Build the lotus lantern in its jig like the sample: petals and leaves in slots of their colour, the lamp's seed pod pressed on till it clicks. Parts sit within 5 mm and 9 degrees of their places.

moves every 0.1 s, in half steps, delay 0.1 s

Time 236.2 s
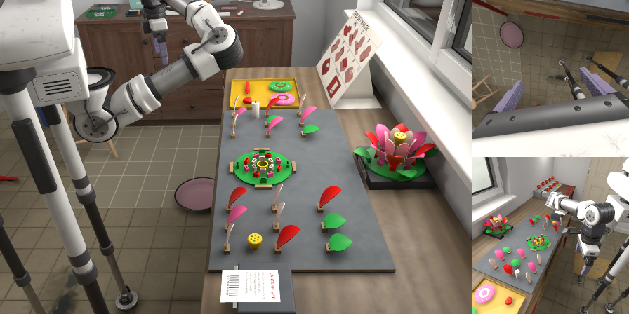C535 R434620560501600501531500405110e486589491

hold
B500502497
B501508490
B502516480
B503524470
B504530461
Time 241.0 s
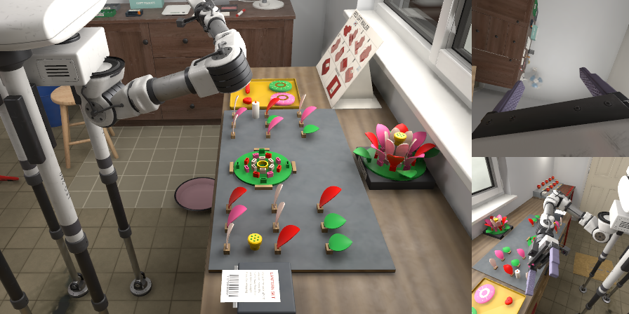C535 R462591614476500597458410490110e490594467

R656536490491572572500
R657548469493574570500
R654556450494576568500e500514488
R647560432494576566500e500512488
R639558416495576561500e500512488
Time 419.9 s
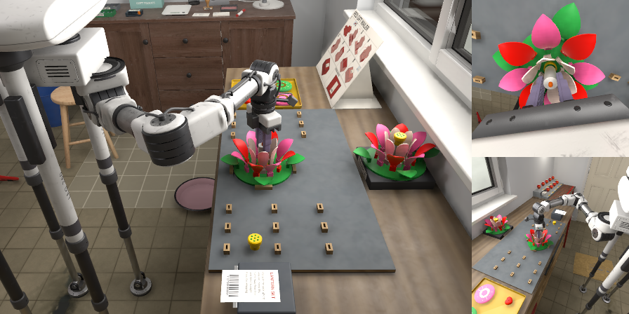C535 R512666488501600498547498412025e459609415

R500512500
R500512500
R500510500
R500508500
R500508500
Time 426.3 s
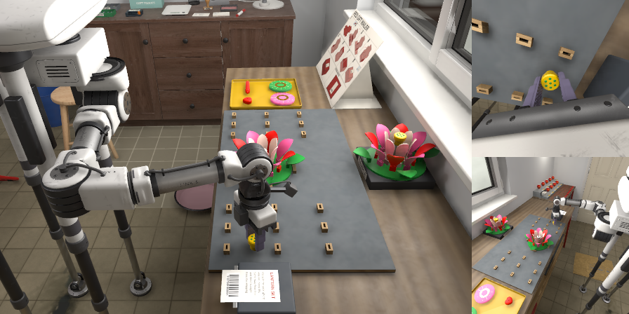C535 R502681411500600498546498411032e412624397

R500478502
R501456506
R502436514
R505416530
R506408550e521452505
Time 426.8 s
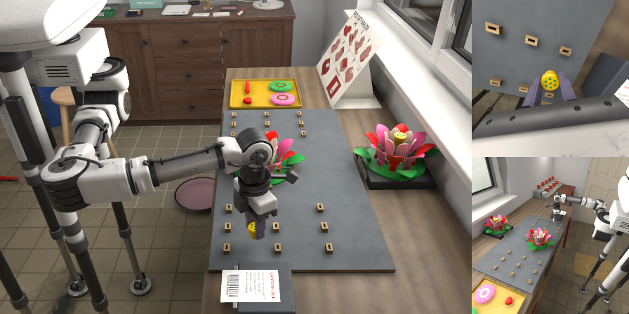C535 R502670412501600498546498411032e412620397

R509416573e531450507
R513434593e542458510
R514460603502500502500e548470511
R514480605e552480512
R514492605e557486513
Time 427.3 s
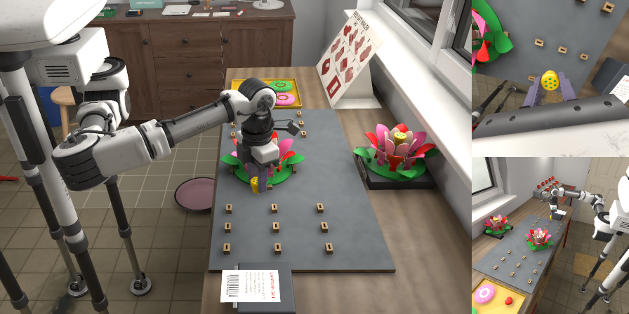C535 R505653434500600498546498411032e421609399

R515498607e561488517
R515500607e564486520
R514502605
R514500605
R512500605
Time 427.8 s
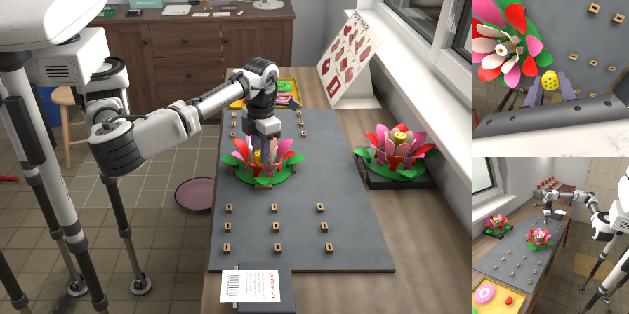C535 R508653461500600498546498411032e437606404

R514500603500498502500e575486539
R513500597e569480542
R510500579
R507502560
R506514536
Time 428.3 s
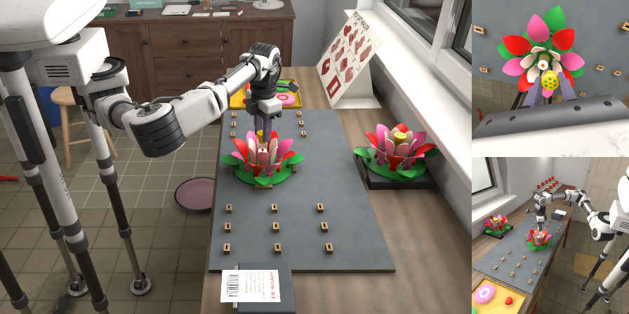C535 R511653485500600498547499412032e455602414

R503526518
R501530506
R500524500
R500514498
hold
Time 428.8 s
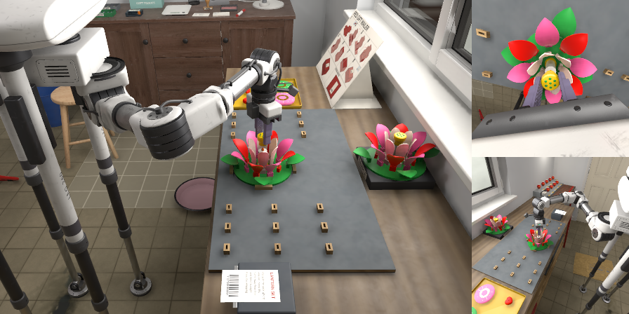C535 R512659488500600499547499412032e459605416

hold
hold
R500506500
R500510500500500498500
R500512500
R502512500
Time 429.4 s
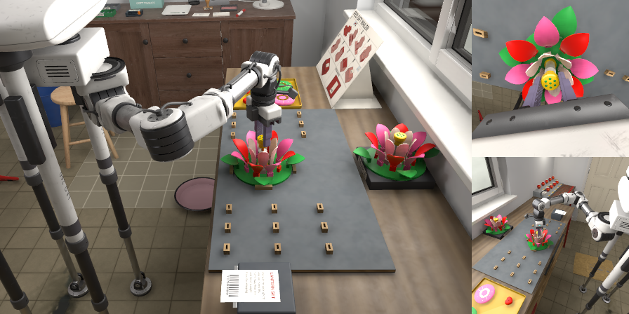C535 R512660488501600498547498412032e459606416

R500512500
R500512500
R500514500e498498498
R500516500
R500518500
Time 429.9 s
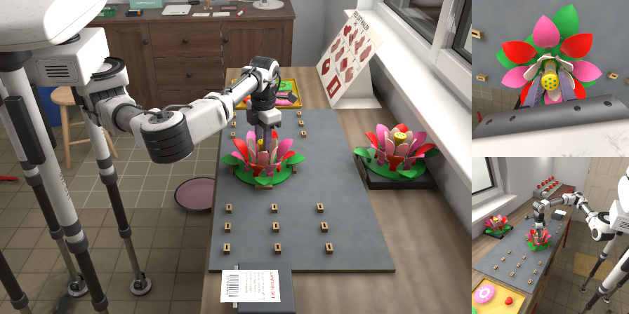C535 R512663488501600499547498412032e459607415

R500524500
R500530500
R500534498
hold
hold
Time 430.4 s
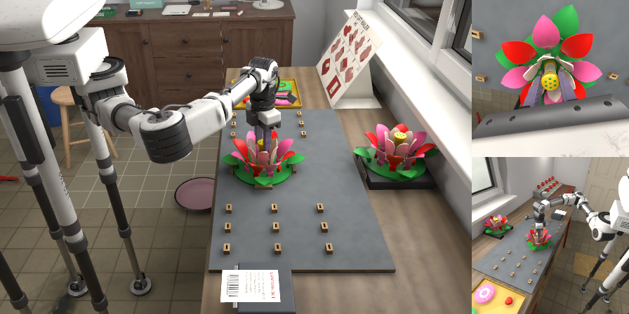C535 R512664488502600499547498412032e459607415

R500522500
R500512500
R500504500
R500496500
R500490500
R500486500
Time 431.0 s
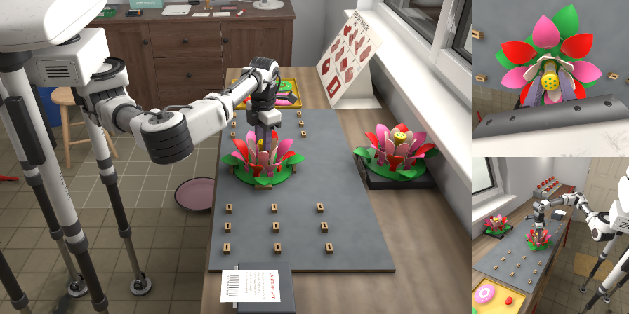C535 R512664488501600499547498412032e459607415

hold
hold
hold
R500504500
R500510500
R500512500
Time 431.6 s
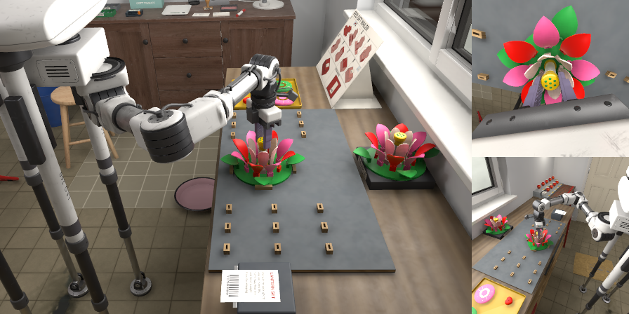C535 R512662488501600499547498412032e459607415

R500510500
hold
hold
R500502500500500500510
hold
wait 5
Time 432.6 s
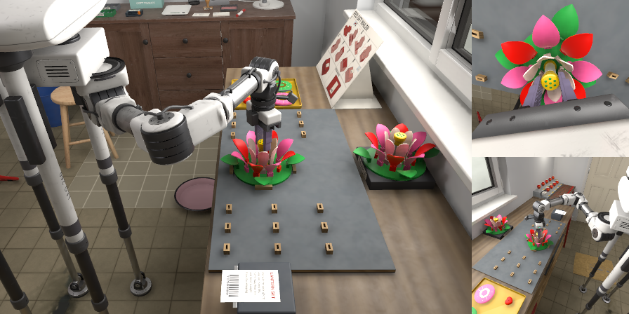C535 R512664488501600499547498412032e459607415

hold
hold
hold
hold
R500494500
R500486500
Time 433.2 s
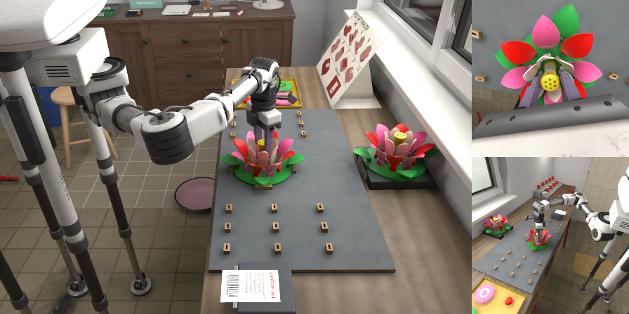C535 R512664488501600499547498412042e459608415

R500470500e496482501
R500456500e494474501
R500438500e495466505
R500428500e495464507
R500420500e495462509
